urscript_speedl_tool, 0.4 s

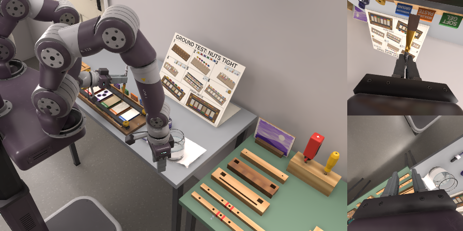R -31 826 662, 0 100 0, -35 0 94, 36. L -205 830 1141, 86 28 43, -48 15 87, 11. Base. Camera 1828, 1 68 74, 100 -2 0

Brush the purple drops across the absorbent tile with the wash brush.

speedl(in_tool([0.000, 0.001, 0.000, 0.00, 0.00, 0.00]), a=5) # right
rq_move(159) # right
speedl(in_tool([0.036, 0.245, -0.034, -0.54, -0.15, -0.05]), a=5) # left
rq_move(255) # left
set_base([0.000, 0.000, 0.000])
